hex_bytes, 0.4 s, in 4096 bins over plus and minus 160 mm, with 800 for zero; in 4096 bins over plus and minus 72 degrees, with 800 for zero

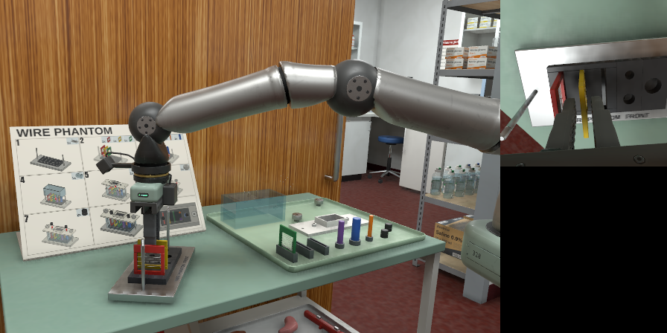R -173 301 767, 0 100 0, 3 0 100, 15. Base. Camera 1242, 1 19 98, 100 -4 0

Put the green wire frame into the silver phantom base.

7FF8007C2800800800DD0800800800
